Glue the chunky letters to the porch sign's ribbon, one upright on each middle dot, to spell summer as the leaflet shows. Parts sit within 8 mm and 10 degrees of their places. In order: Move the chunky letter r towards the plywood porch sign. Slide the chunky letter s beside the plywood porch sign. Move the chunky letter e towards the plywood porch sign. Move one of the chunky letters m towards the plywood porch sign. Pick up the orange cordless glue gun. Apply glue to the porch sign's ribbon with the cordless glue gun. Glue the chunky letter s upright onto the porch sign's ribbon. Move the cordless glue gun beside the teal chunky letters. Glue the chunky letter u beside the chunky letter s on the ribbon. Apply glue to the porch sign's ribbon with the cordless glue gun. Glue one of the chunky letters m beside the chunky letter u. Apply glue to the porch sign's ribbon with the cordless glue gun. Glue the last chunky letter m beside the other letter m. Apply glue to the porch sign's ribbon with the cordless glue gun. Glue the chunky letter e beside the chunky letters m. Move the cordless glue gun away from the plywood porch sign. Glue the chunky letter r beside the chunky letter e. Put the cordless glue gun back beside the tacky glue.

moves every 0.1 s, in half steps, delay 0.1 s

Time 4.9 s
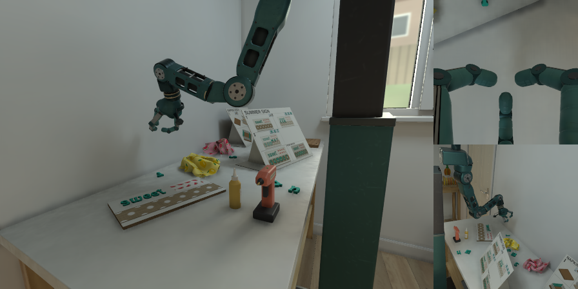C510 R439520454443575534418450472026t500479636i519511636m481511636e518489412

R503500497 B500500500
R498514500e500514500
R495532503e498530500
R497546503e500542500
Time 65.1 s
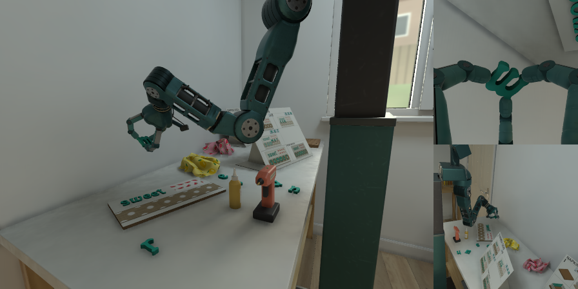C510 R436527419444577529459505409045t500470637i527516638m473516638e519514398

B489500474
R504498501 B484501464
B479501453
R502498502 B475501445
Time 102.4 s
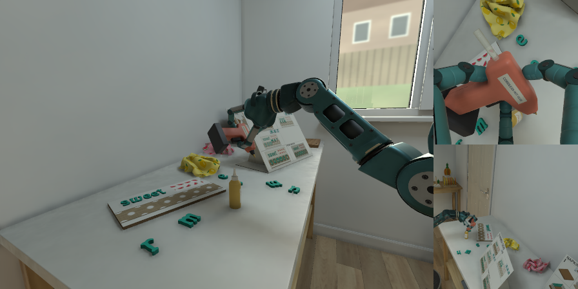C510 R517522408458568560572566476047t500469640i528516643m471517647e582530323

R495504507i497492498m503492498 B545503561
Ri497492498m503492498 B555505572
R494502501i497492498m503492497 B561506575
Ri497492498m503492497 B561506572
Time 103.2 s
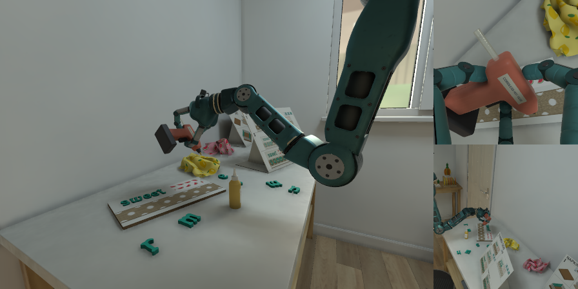C510 R470523418442568544576565498047t500469640i528516643m471517647e559530354

Ri497493498m503492498 B509503511
R509494496i497493499m503492498 B501503510
Ri497493498m503491497 B499503522
R502496498i497493498m503491497 B500503540
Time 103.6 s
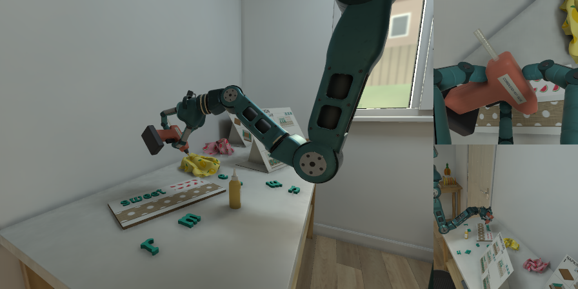C510 R462523416439568541576565503048t500469640i528516643m471517647e555530358

R496500499i497493498m503491498 B500503554
Ri497493498m503492498 B500503564
Ri497493499m503491498 B500503571
R501496496i497493498m503491497 B500503575
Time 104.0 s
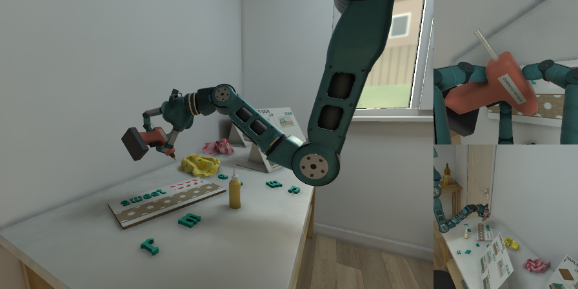C510 R451523399434568532574565514048t500469640i528516643m471517647e551530354

Ri497493498m503491497 B500503575
Ri497493498m503491498 B500503570
Ri497493499m503491498 B499503562
Ri497493499m503491498 B499503552
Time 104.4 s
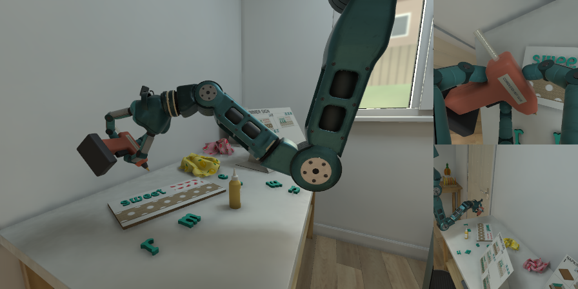C510 R439522366428568515569565531047t500469640i528516643m471517647e546530347

R502498502i497493498m503491497 B499503540
Rt500507497i497493498m503491498 B499503525
R503498503i497493498m503491498 B499503510
R503498505i497493498m503491497
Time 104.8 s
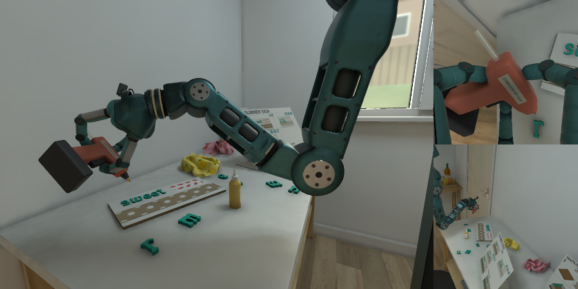C510 R436522352427568508565565538047t500470640i528516643m471517647e545530344

Ri497493498m503491497
Ri497493498m503491497
Ri497493498m503491498
Ri497493498m503491498
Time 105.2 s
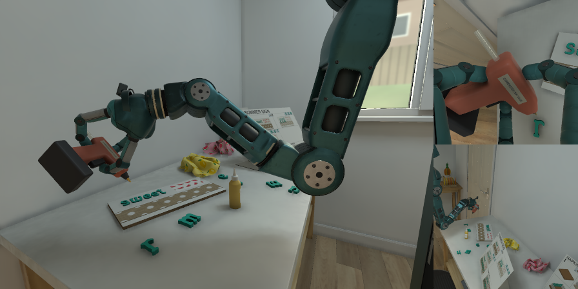C510 R436522353427568508565566538047t500470640i528516643m471517647e545530344

Ri497493498m503491498
R500498500i497493498m503491497
Ri497493498m503491497
Ri497493498m503491497
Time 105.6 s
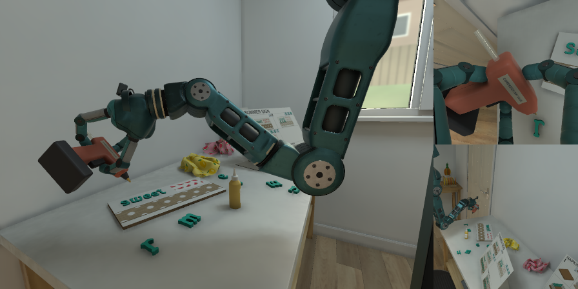C510 R436522353427568508565566538047t500470640i528516642m471517647e545530344

Ri497493499m503491498 B500500500
R498502502499500494500i497493499m502491498
R495508507498500484500i497493498m502491498
R491516514496498472500i497492498m503491498
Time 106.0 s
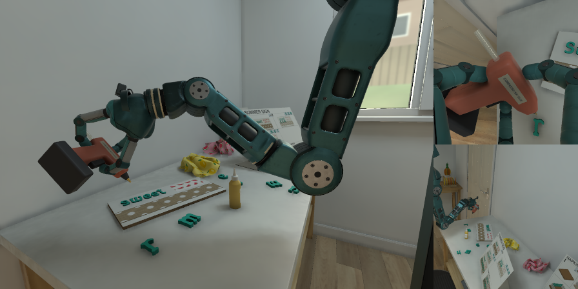C510 R436523353431572508569562538047t500470640i528516643m471517647e542529345

R486526520495498460500i497493498m503491498
R481538527495496450500i497493498m503491497
R475550536495496442500i497493498m503491497
R473562553496496456500i497493498m503491497
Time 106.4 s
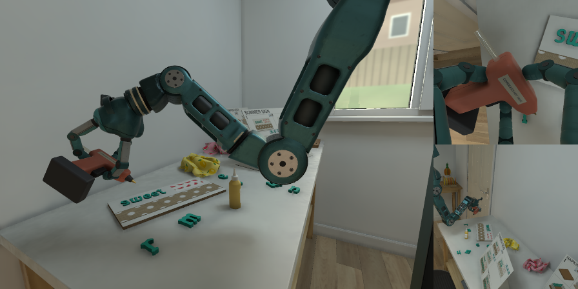C510 R433532359459591504585537538047t500470640i528516642m471517647e525523350

R472572566500496482500i497493498m503491497
R479566562504498516500i497493499m503491498
R488542546506502544500i498493499m503491497
R497522525507504558500i498493499m503491497
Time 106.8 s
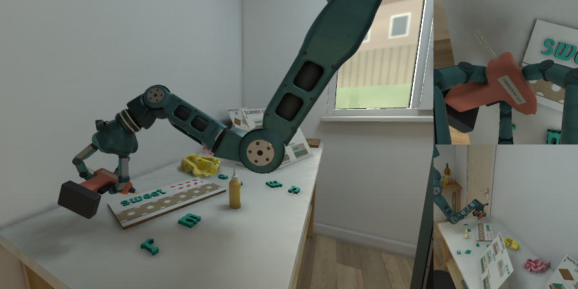C510 R428545370460591504585535540048t500470640i528516642m471517647e522521354

R501508514509506557500i497493498m503491497
R502504510506508546500i497493498m503491497
R501502506503506532500i497493498m503491497
R501500504502504518500i497493499m503491498
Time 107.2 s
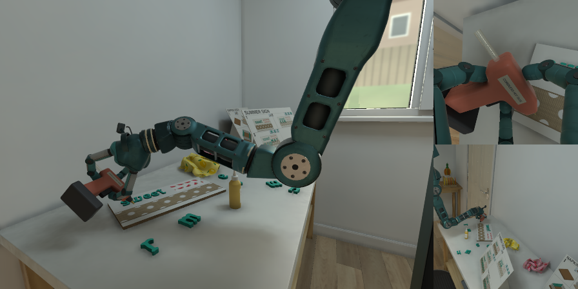C510 R427546373429570511568562540047t500470640i528516642m471517647e540528349

Ri497493499m503491498
Ri497493499m503491498
Ri497493498m503491497
Ri497493498m503491497
R500502502i497493498m503491497
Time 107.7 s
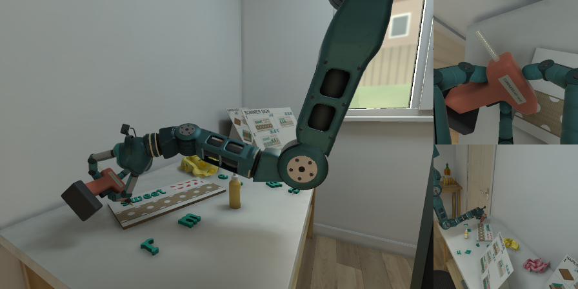C510 R427546373427567513566564539047t500470640i528516643m471517647e541529349

R503508503498500502500i497493499m503491498
R503512503i497493499m503491498
R502510502i497493499m503491498
Ri497493498m503491498
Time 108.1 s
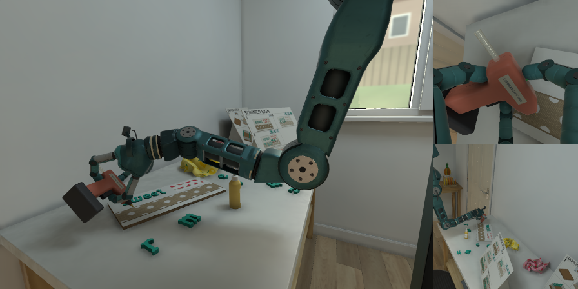C510 R427548374427567513565565539047t500470640i528516643m471517647e542529349

R502500500i497493498m503491498
Ri497493498m503491498
Ri497493498m503491498
Ri497493498m503491497
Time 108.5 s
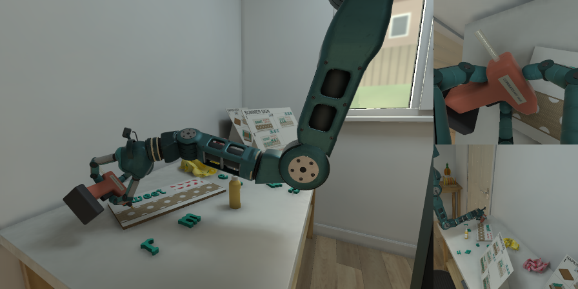C510 R427549374427567513565565539047t500470640i528516643m471517647e542529349

Rt500513493i488487493m514485492
Rt500520488i479483486m524480484
Ri478482486m523480485
Ri478481486m519483488
Ri477481485m517484489
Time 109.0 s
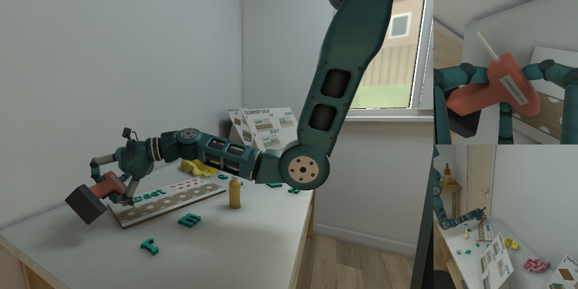C510 R427549374427567513565565539042t500472639i528516642m476514645e542529349

Ri477481485m517484489
Ri478481485m516484489
Rt500519488i478481485m516484489
Ri478481485m516484489
Rt500513492i483483490m510487494
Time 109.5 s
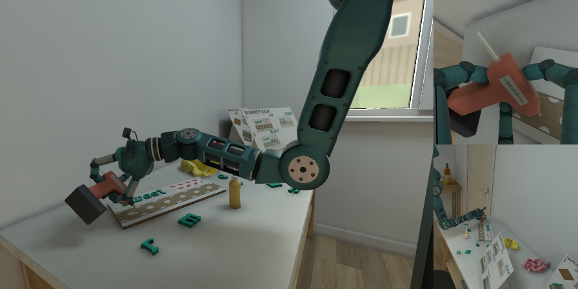C510 R427549374427567513565565539042t500471639i528516642m476514645e542529349

Rt500510494i487485493m505490497
R500496500t500508496i491487495m501492499
R500494500t500507496i493488496m500493499
R500488500t500506497i495490497m500493499
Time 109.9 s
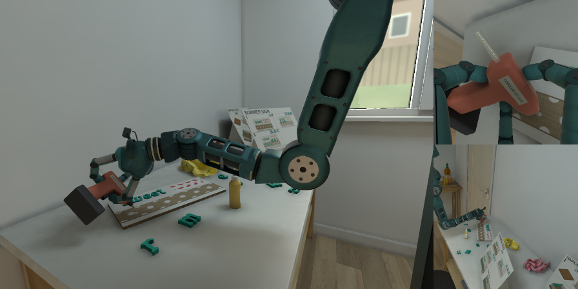C510 R427548374427567513565565539046t500470640i528516642m473516647e542529349

R502482500t500506497i496491498m500492498
R503474512506498499500t500505497i497492498m501492498
R503466530516492498500i497493498m501492498
R502468555528486496500i498494499m502492498
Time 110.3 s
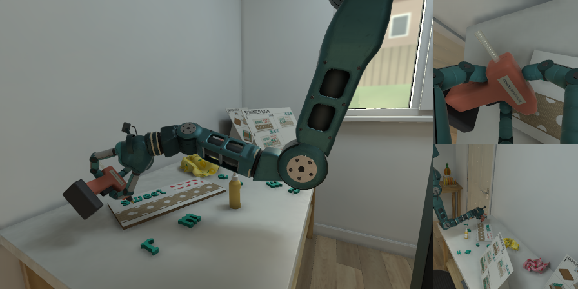C510 R427543377427566515565562544048t500470640i527516642m470517647e540528350

R503476577538482496500i498494499m502492498
R505482593546478494500i498494499m502492498
R508484601552476494500t500505498i498494499m502493498
R512486600557478497500i498494499m502493498
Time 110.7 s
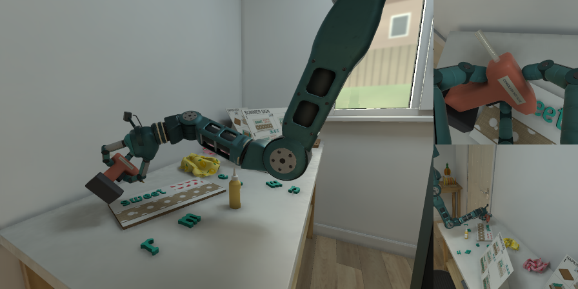C510 R428540392427564523559544567048t500470640i528516642m470517647e536526356

R515488595556480502500i498495499m502492498
R516486589557482506500i498495499m502492498
R517486586558486510500i499495499m503492498
R521490581556488512500i499495499m503492498
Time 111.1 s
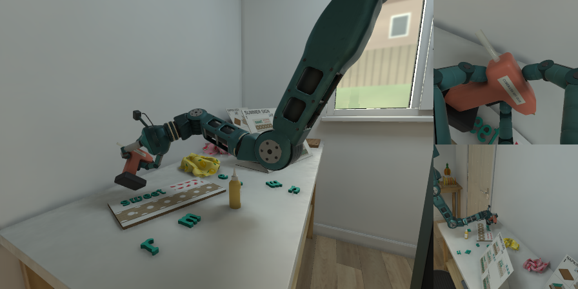C510 R431536415420546538547508588048t500470640i528516642m470518647e534523365

R522492579554488512500i499495499m503492498
R524496579556492512500i499495499m503492498
R525500574554494510500i499495499m503492498
R526506570551496509500i499495499m503492497
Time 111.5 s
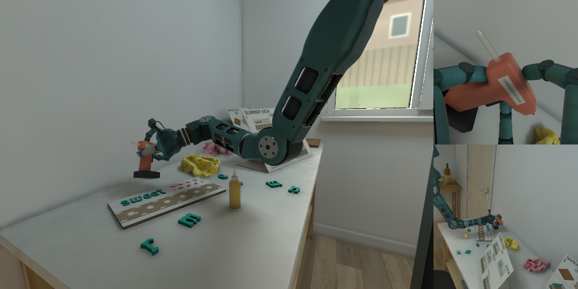C510 R436535432414522546541476588048t500470640i528516643m469518647e536522370

R525510564547496510500i499495499m503492497
R520512553539498508500t500504498i499495500m503492498
R515510540528500506500i499495499m503492498
R510512524517500502500t500505497i499495499m503492498
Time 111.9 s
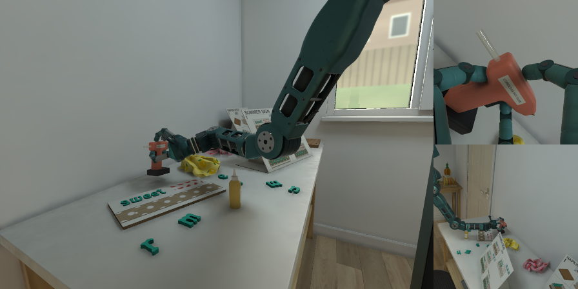C510 R440537443412503548542455579049t500470640i528516643m469518647e536520376

R506522509508502500500i499495498m503492498
R500526500t500505498i499495499m503492498
R499528496500500500500t500504498i499495499m503492498
R500522500i499495499m503492498
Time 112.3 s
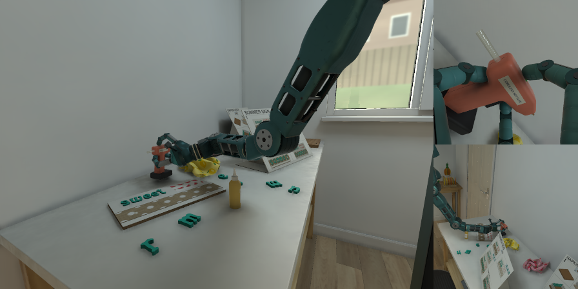C510 R441542444413501549542452577048t500470639i528516643m469518647e536519377

R500516500i499495499m503492498
R500508500t500505498i499495499m503492498
Ri499495499m503492498
Ri499495499m503492498
